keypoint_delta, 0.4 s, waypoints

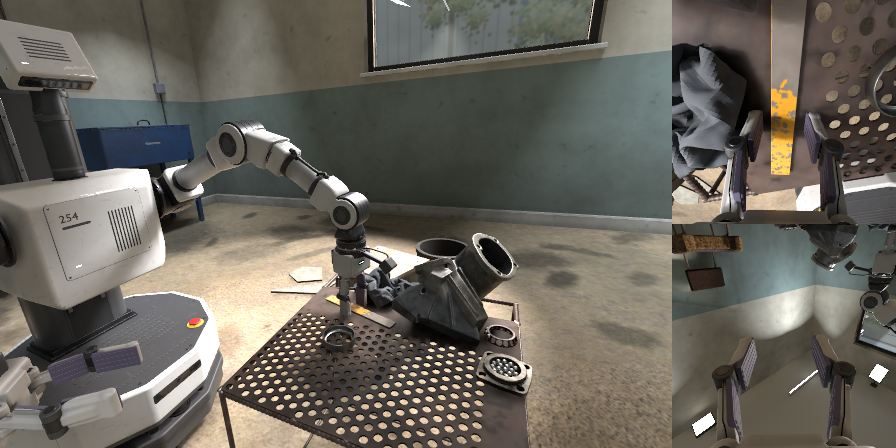R -237 235 268, 96 0 28, -28 0 96, 58. L 18 393 643, -1 100 -1, -68 -1 -73, 43. Camera 814, -2 30 95, 100 6 0

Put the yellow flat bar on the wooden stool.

R500500500 L499500500513500514488499486
